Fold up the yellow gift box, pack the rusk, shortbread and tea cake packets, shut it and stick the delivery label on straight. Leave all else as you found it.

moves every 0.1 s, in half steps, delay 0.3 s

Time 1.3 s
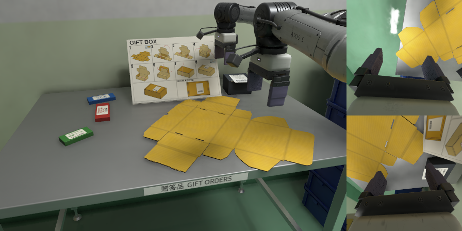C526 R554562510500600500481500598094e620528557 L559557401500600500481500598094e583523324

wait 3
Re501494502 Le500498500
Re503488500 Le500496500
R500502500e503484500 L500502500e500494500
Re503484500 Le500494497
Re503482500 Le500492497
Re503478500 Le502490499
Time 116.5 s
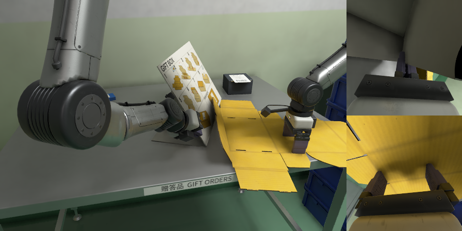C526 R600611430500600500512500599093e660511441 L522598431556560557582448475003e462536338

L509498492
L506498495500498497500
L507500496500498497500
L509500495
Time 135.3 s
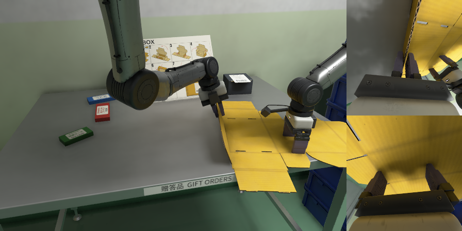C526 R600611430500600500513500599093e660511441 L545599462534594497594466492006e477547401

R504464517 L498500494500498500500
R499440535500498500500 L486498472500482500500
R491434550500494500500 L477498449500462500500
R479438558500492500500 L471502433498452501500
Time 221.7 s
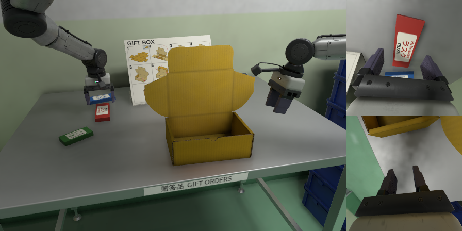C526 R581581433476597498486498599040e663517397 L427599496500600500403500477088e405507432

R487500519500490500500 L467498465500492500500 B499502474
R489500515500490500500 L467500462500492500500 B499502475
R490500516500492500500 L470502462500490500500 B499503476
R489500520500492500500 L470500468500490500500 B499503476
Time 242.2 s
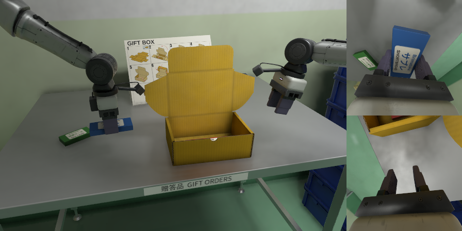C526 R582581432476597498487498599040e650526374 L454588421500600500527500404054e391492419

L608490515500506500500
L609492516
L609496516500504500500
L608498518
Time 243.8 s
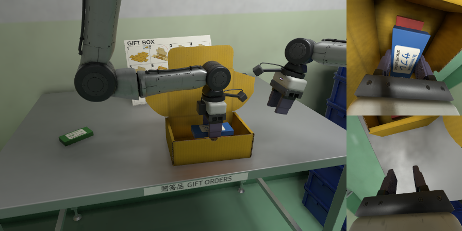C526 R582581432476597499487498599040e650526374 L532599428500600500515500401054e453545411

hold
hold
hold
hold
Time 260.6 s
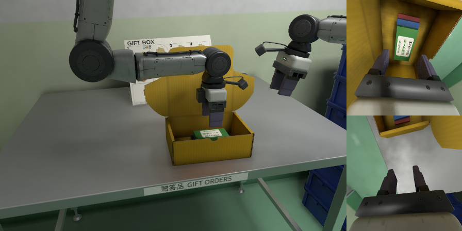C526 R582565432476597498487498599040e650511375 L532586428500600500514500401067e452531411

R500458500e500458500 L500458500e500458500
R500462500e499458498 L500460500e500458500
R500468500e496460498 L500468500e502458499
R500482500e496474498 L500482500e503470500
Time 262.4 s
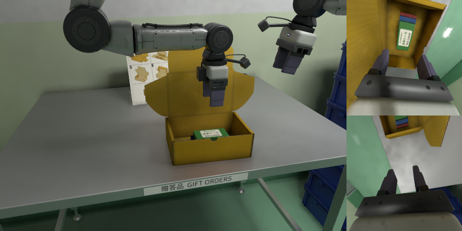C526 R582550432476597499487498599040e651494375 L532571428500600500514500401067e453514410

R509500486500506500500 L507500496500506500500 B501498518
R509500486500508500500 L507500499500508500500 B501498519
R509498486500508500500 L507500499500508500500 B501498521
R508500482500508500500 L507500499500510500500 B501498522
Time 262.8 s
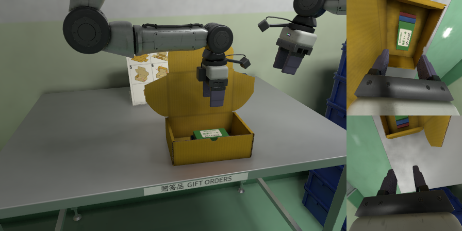C526 R582550432476597499487498599040e653493378 L532571428500600500514500401067e453515408

R511500482500510500500 L510498499500510500500 B501498523
R511500482500510500500 L510500499500510500500 B501498523
R511500482500510500500 L511500498500508500500 B501498524
R511500480500510500500 L510500499500510500500 B500498525
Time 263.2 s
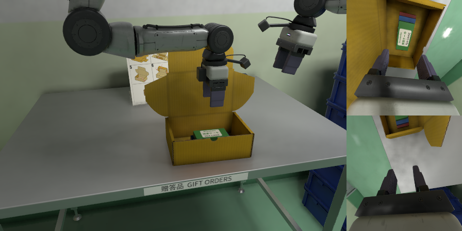C526 R582550432476597499487498599040e656491382 L532571428500600500514500401067e454515405

R510500481500510500500 L510500499500510500500 B500498525
R511500480500510500500 L510500499500510500500 B501498525
R511500485500510500500 L511498501500510500500 B501498524
R511500482500510500500 L510500499500510500500 B501497524
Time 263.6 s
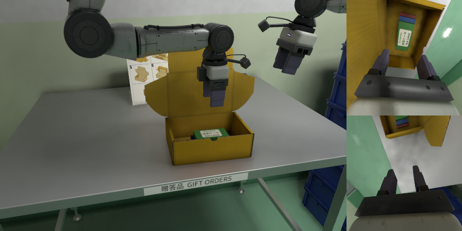C526 R582550432476597499488498599040e659489386 L532571428500600500514500401067e455515401

R510500481500508500500 L509500498500510500500 B501497524
R511498482500508500500 L508500501500508500500 B501498524
R511500485500510500500 L508500501500508500500 B500498522
R508500485500508500500 L507500499500508500500 B500498521
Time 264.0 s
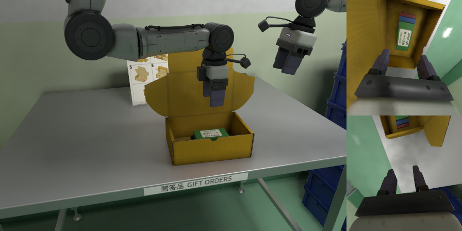C526 R582550432476597499488498599040e662487391 L532571428500600500514500401067e456516398

R508500485500508500500 L510500499500508500500 B501498520
R508498491500508500500 L507500502500508500500 B501498519
R508500488500506500500 L507500499500506500500 B500498517
R508500488500506500500 L507500496500506500500 B500499515
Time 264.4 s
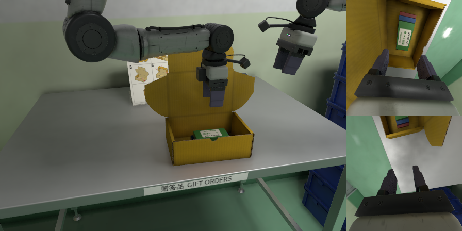C526 R582550431476597499487498599040e664485397 L532571428500600500514500401067e458516394

R505500490 L506500500500506500500 B500499513
R505500493500504500500 L503500503 B500499511
R506502492500504500500 L504500499500504500500 B500499509
R505500496 B500499507
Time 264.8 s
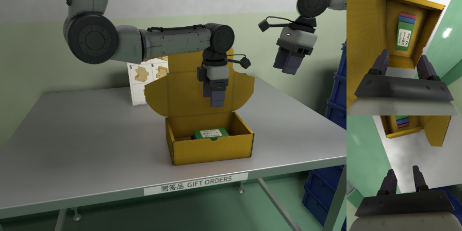C526 R583550432476597499487498599040e666483401 L532571428500600500514500401067e459516392

R500500497498502501500 L501500502 B500499505
R500500497 B500500503
hold
hold
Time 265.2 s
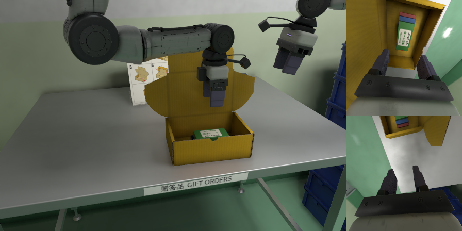C526 R583550432476597499487498599040e667482404 L532571428500600500514500401067e459516390

hold
hold
hold
R485498513 L468474493500498500500
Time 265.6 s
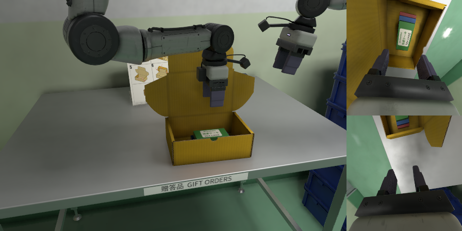C526 R582550432476597498487499599040e667482404 L532571428500600500515500401067e460516390

R471496528 L437448486500496500500
R459496538498498501500 L415438484500494500500
R465498539497498500500 L417440484500494500500
R470500539496498498500 L415448484500494500500
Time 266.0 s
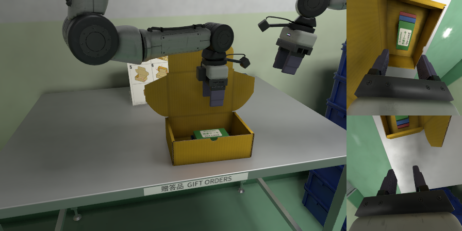C526 R582549433476597498487499599040e666483405 L530569428500600500515500401067e458516389

R470502539496500498500 L409458486500494500500
R470504539494502500500 L406474502498494491500
R472508541493502498500 L412490524497494481500
R474512544493502498500 L421500550496494477500
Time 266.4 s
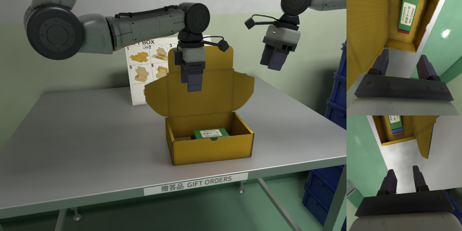C526 R574549441476597496486501599040e659489410 L513557425501600500519500402067e441511384

R476514542494502500500 L434502568496494477500
R480516541494500500500 L446502581496494477500
R483516539494500500500 L450502580499494480500
R490512525 L468500552499496487500
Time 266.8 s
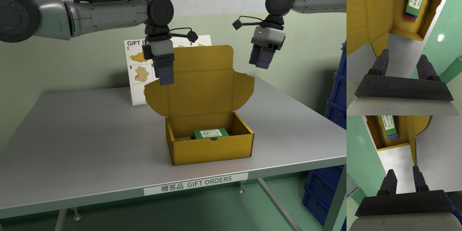C526 R568551449477597492487505599040e652495417 L494553429511599498523496403067e423500383

R497504508497502500500 L489500518
hold
R500500500500500500500
hold
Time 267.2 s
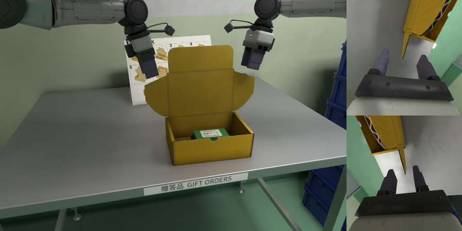C526 R565554456477597488488509599040e646498422 L485554443524597498526491404067e415495389

L502500499e486488523
Le470472545
Le466464556
Le469464556
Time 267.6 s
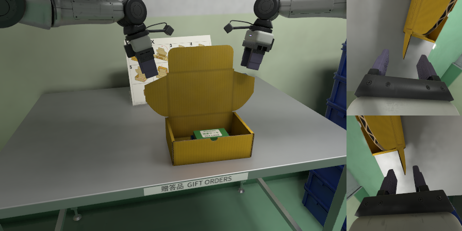C526 R565554457477597488488510599040e646498423 L484554444525597497526491404067e415495389

Le473466555
Le478466554
Le481464554
L500500500e485466553
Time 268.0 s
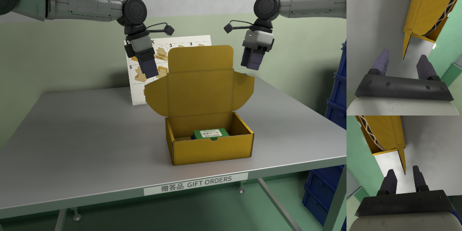C526 R565554457477597488488510599040e646498423 L485554444525597498526491404067e409489399

Le488466553
Le492468552
Le494468551
Le496468551
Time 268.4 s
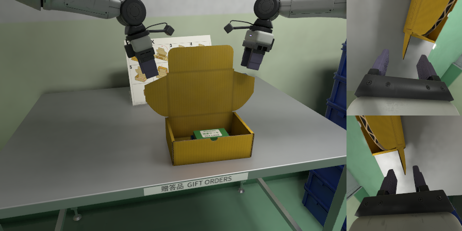C526 R565554457477597488488510599040e646498423 L485554444525597498526491404067e404481410

Le499468551
Le502468551
Le506468553
Le508466554
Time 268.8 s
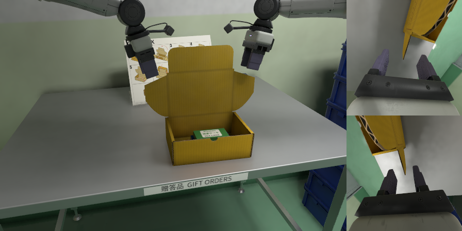C526 R565554456477597488488510599040e646498423 L485554444525597498526491404067e403475421

Le509470550
hold
hold
hold
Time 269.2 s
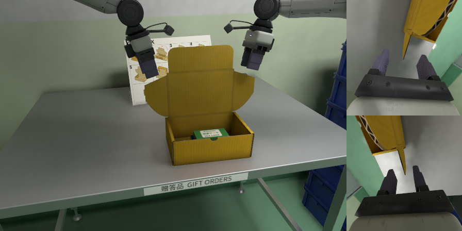C526 R565554457477597488488510599040e646498423 L485554444525597498526491404067e404468432

hold
R500502500 L500504500
R496520495 L505522496
R489542491 L510540494500502500500
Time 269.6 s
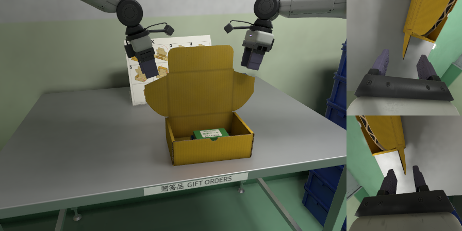C526 R565554457477597488488510599040e646498423 L485554444525597497526491404067e404466435

R485552486 L513550491e526530509
R488548489 L510548494
R493530495 L507530496
hold
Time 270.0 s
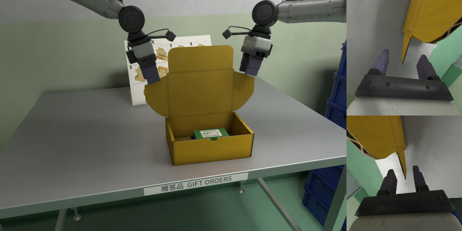C526 R563560455477597488488510599040e644499422 L486559443525597497525491404067e406468435

L500500500
hold
R499500498502500499460 L500500500500500500460
L500500500500500500460
R500500500500500500500 L500500500500500500460
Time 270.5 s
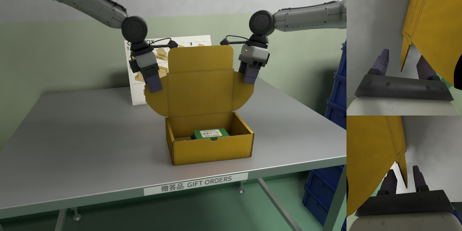C526 R562565454477597488488510599040e642501421 L487565442525597497525491404067e409472436

hold
L500500500500500500460
L500500500500500500460
L500500500500500500460
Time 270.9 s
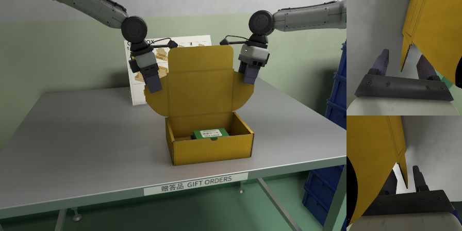C526 R562565454477597488488509599039e642501420 L487565442525597497525491404065e409472436

L500500500500500500462
hold
hold
hold
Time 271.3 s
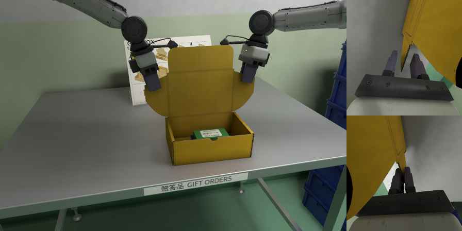C526 R562565454477597488488509599003e642501420 L487565442525597497525491404029e409472436

hold
R500500497500504500500 L502500499500496500500
R499498490502522499500 L503498492501480502500
R499498480503542497500 L507498483504460505500
